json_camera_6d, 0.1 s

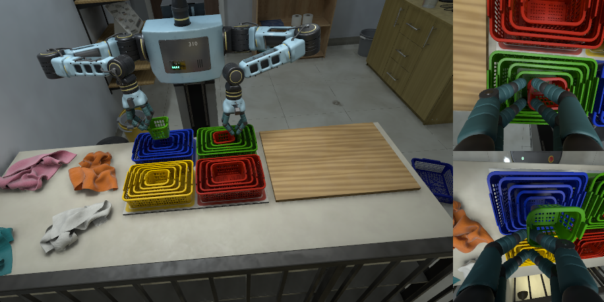R -309 -99 1009, 19 83 53, 98 -18 -6, 0, tips 19 -7 132, 19 7 131, -19 5 130, -19 -6 130. L 32 -85 1062, 4 84 53, -99 10 -8, 7, tips 19 12 131, 19 -11 131, -19 -11 131, -19 11 131. Base. Camera 806, -5 -72 -70
{"right": {"position": [-0.309, -0.099, 1.009], "rotation": [-0.043, -0.530, 0.847, 0.981, -0.183, -0.064], "gripper": 0.000, "thumb": [0.019, -0.007, 0.132], "index": [0.019, 0.007, 0.131], "middle": [-0.019, 0.005, 0.130], "ring": [-0.019, -0.006, 0.130]}, "left": {"position": [0.032, -0.085, 1.062], "rotation": [0.124, 0.526, -0.841, -0.991, 0.100, -0.084], "gripper": 0.007, "thumb": [0.019, 0.012, 0.131], "index": [0.019, -0.011, 0.131], "middle": [-0.019, -0.011, 0.131], "ring": [-0.019, 0.011, 0.131]}, "base": [0.000, 0.000, 0.000]}

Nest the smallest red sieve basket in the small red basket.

{"right": {"position": [-0.309, -0.099, 1.009], "rotation": [-0.043, -0.530, 0.847, 0.981, -0.183, -0.065], "gripper": 0.000, "thumb": [0.019, 0.005, 0.127], "index": [0.019, -0.015, 0.118], "middle": [-0.019, -0.012, 0.121], "ring": [-0.019, 0.011, 0.121]}, "left": {"position": [0.032, -0.080, 1.069], "rotation": [0.140, 0.529, -0.837, -0.989, 0.117, -0.092], "gripper": 0.007, "thumb": [0.019, 0.012, 0.131], "index": [0.019, -0.011, 0.131], "middle": [-0.019, -0.011, 0.131], "ring": [-0.019, 0.012, 0.131]}, "base": [0.000, 0.000, 0.000]}
